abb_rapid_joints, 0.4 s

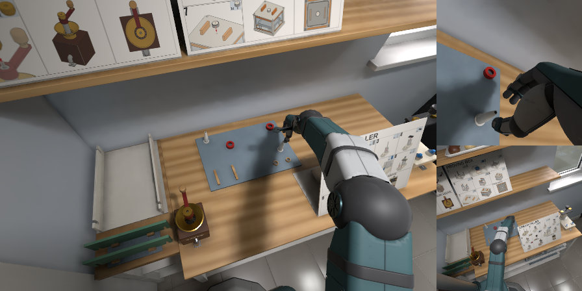R joints -62 56 66 21 0, 397 656 123, 0 0 -100, 48 88 0, 37, tips 15 21 124, 21 72 125, 4 72 125. Torso joints 706. Base. Head 72 54. Camera -37 242 787, 18 55 -81, 95 -31 0
MoveAbsJ [-61.6,56.2,65.6,21.2,0.1], vmax, fine, tool0;
g_MoveTo 36.6;
Set_thumb [14.8,20.7,124.0];
Set_index [21.0,72.5,125.3];
Set_middle [3.8,72.2,125.2];
Set_torso [705.5];
Set_base [0.0,0.0,0.0];
Set_head [71.6,54.3];

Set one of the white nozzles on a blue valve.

MoveAbsJ [-61.4,59.4,63.5,20.2,-0.1], vmax, fine, tool0;
g_MoveTo 30.2;
Set_thumb [15.4,23.7,123.5];
Set_index [21.0,70.0,124.8];
Set_middle [3.8,70.7,124.7];
Set_base [-0.3,0.0,0.0];
Set_head [71.5,54.3];
